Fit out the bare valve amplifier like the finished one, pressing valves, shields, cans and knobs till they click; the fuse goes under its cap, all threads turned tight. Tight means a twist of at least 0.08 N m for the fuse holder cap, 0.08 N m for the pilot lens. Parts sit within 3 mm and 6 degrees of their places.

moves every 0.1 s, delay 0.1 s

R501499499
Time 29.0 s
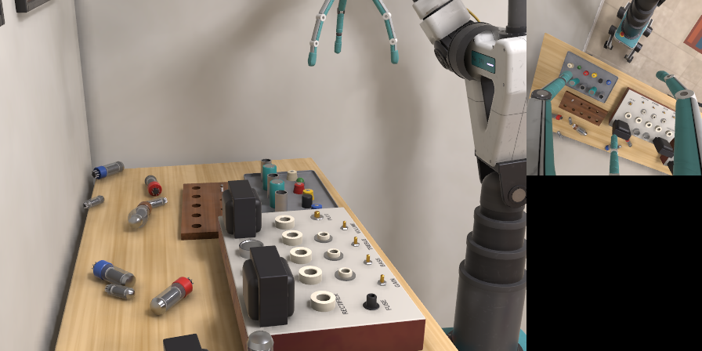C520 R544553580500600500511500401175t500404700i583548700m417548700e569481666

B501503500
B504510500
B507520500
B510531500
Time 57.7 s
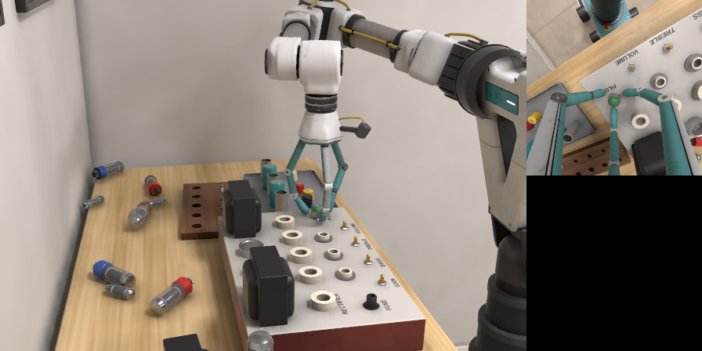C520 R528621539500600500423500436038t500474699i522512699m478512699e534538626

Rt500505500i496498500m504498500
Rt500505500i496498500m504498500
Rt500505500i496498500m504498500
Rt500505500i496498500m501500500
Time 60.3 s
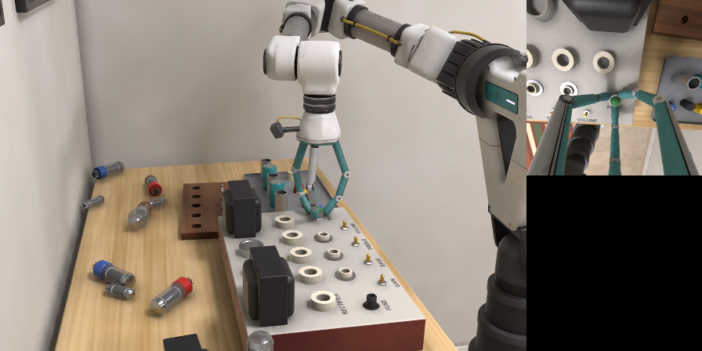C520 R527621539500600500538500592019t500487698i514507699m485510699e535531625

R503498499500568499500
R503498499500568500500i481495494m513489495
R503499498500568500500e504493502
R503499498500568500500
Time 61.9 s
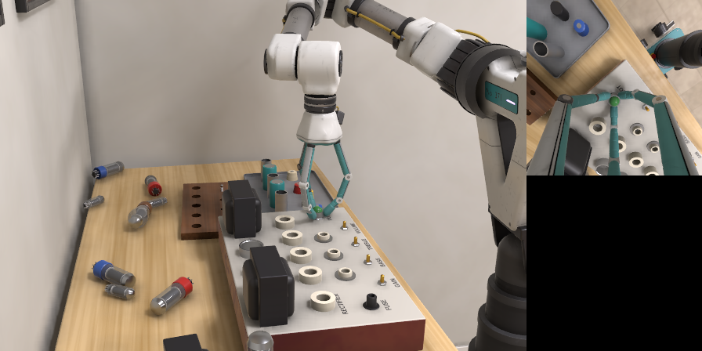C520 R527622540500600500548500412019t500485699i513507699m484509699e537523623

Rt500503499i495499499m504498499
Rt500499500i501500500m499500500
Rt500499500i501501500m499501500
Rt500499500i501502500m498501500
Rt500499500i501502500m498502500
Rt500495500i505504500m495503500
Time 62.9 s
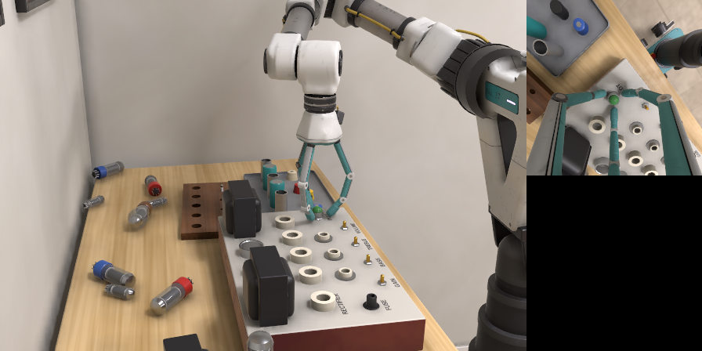C520 R527621539500600500548500412037t500475699i521512699m478512699e537523623

R501499499500477501500i501500500e502502503
R501499499500456500500
R501499499500441500500
R500500499500435500500e499513505
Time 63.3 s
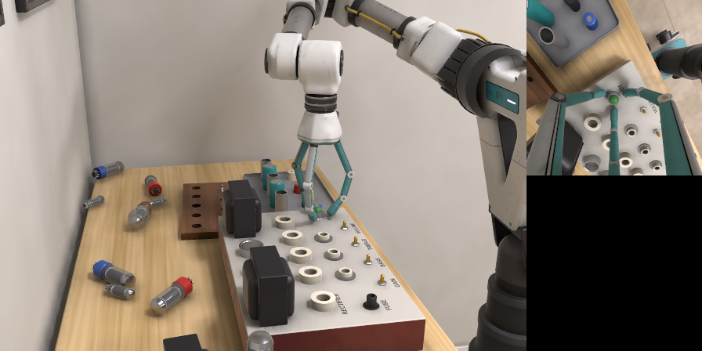C520 R527621539500600500567500426038t500474699i522512700m478513699e537523623

R500499498500432501500
R501499498500432501500e500509504
R501499498500432500500
R501499498500432500500
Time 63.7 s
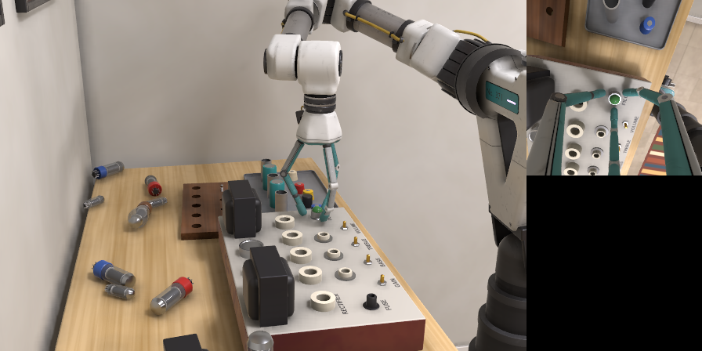C520 R527621539500600499600500496038t500474699i522512700m478513699e536527624

R501499498500432500500e499510503
R502499499500432501500
R502499499500432501500
R502499499500432500500e500509504
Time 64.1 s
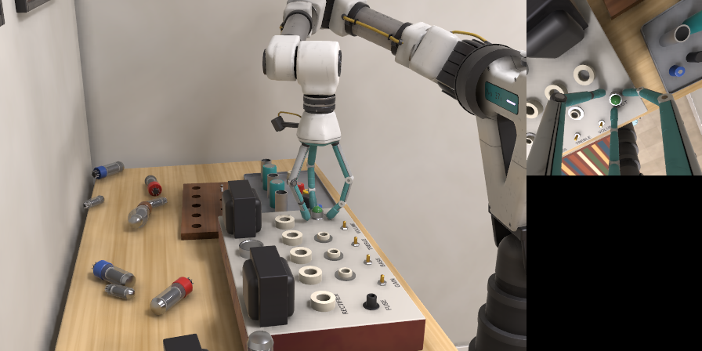C520 R527621538500600500578500562038t500474699i522512700m478513699e535529624

R502499499500432500500
R502499499500432500500
R502499499500432500500e501507505
R502499499500432500500
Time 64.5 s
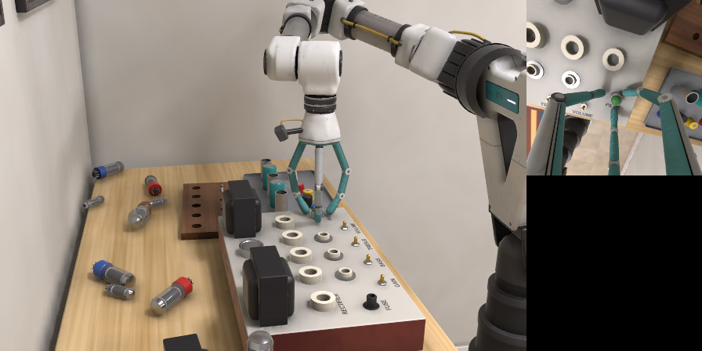C520 R527621538500600500498500600038t500474699i522512700m478513699e534532625

R502499499500432500500
R502499499500432500500e500510504
R502499500500432500500
R501499500500432500500e502505504
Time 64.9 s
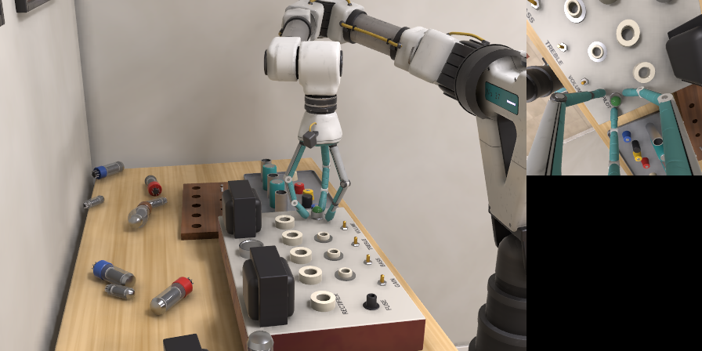C520 R528621538501600500426500567038t500474699i522512700m478513699e534535625

R501499500500432500500
R501499500500432500500
R501498500500432500500e501508504
R501499500500436500500
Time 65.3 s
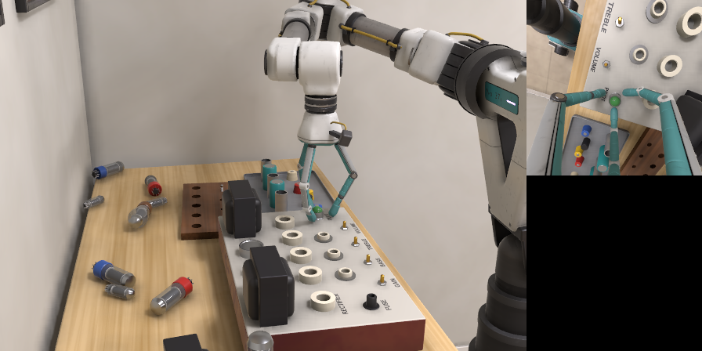C520 R528621539501600500400501491038t500474699i522512700m478513699e534537626

R501499499500455500500
hold
R501499499500492500500
hold
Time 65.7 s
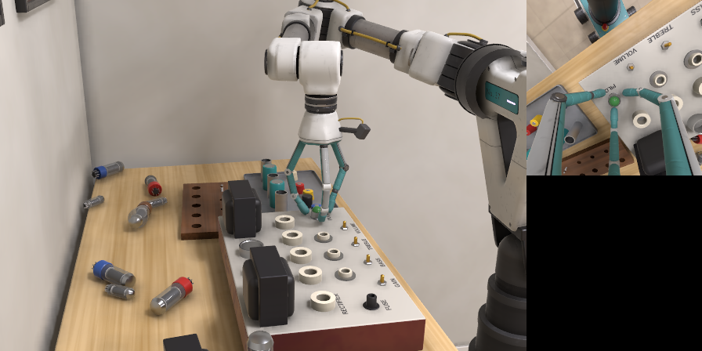C520 R528621539500600500422500438038t500474699i522512700m478513699e533539626

hold
hold
Rt500504500i495498500m504498500
hold
Rt500504500i496498500m504498500
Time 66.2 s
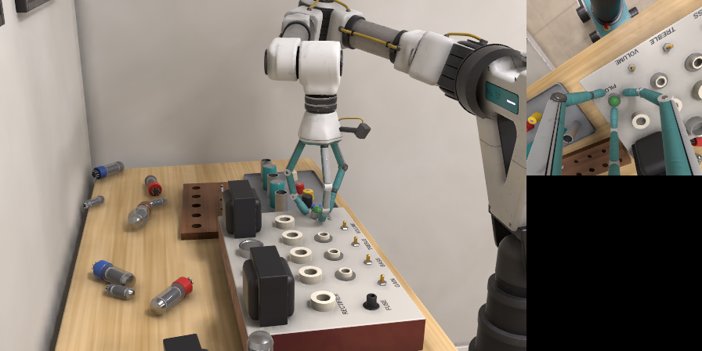C520 R528621539500600500423500436037t500475699i521512700m479512699e533539626

Rt500504500i496497500m504497500
Rt500504500i496497500m504497500
Rt500504500i496497500m501500500
Rt500504500i496498500
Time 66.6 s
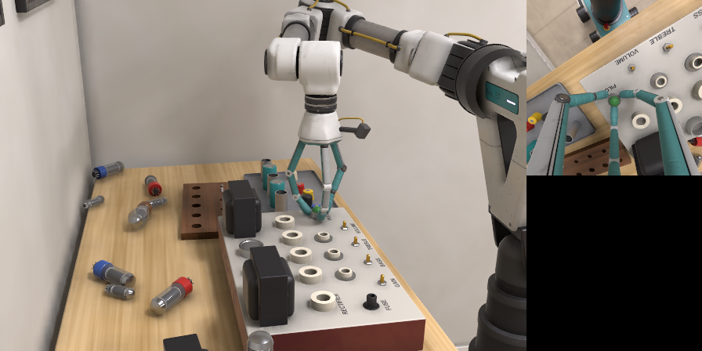C520 R528621539500600500423500436025t500481699i515509700m483510700e533539626

Rt500504501i499500500
Rt500500501
Rt500504498i492495497m509495497
Rt500510496i485491494m515491495
Rt500510496
R501499499500512500500t500511496i483492494m516491494
R502499499500534500500e503497503
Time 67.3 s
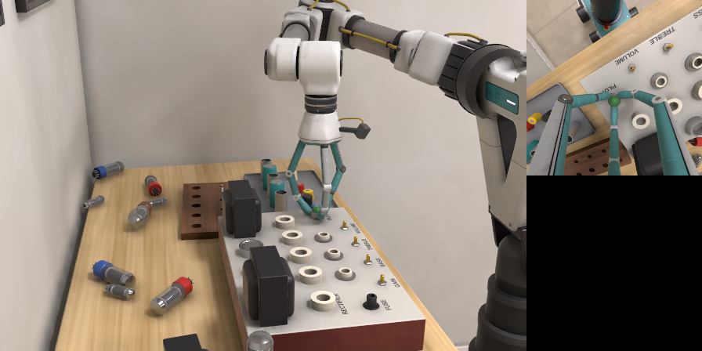C520 R528621539500600500422500437019t500485699i513507699m484509699e533539626

R501499498500554500500
R501499498500564500500m516490494e504493502
R501499498501567500500
R502499499501568500500i483494494m515488494
